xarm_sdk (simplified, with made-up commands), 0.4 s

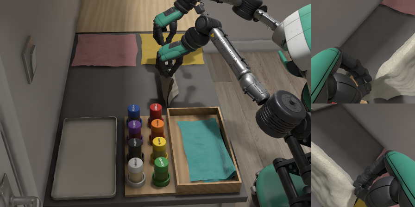R 658 -243 129, 5 1 -100, 98 18 5, 0, tips 16 40 124, 23 49 125, 7 48 125, -11 43 56, -22 42 51. L 659 -52 132, 4 -1 -100, -97 25 -4, 0, tips 16 -41 123, 23 -54 126, 7 -51 124, -10 -43 56, -22 -42 51. Base. Camera 779 1009 863, -6 -78 -63, -100 7 1
right.set_servo_cartesian([658.1, -243.4, 129.1, 177.3, -0.2, 100.4])
right.set_gripper_position(0)
right.move_thumb(16.0, 39.5, 123.5)
right.move_index(23.3, 49.5, 125.4)
right.move_middle(6.7, 47.9, 124.9)
right.move_ring(-10.5, 42.9, 55.9)
right.move_little(-22.2, 41.7, 50.8)
left.set_servo_cartesian([658.9, -51.8, 131.8, -177.7, 0.1, -104.5])
left.set_gripper_position(0)
left.move_thumb(16.2, -40.6, 122.9)
left.move_index(22.9, -54.4, 125.6)
left.move_middle(7.3, -50.9, 123.6)
left.move_ring(-10.1, -42.8, 55.7)
left.move_little(-22.2, -41.8, 50.7)
base.move(0.0, 0.0, 0.0)

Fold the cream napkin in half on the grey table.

right.set_servo_cartesian([658.1, -243.9, 128.8, 177.3, -0.2, 100.4])
right.move_thumb(18.3, 65.1, 111.7)
right.move_index(19.2, 34.6, 118.4)
right.move_middle(4.6, 35.5, 117.5)
right.move_ring(-10.6, 43.0, 56.5)
right.move_little(-21.5, 41.8, 51.4)
left.set_servo_cartesian([658.8, -51.4, 130.8, -177.7, 0.2, -104.5])
left.move_thumb(18.4, -64.1, 111.7)
left.move_index(20.3, -39.8, 119.2)
left.move_middle(5.5, -41.8, 118.2)
left.move_ring(-10.6, -42.4, 56.3)
left.move_little(-21.8, -41.8, 50.6)
base.move(-0.1, 0.0, 0.0)
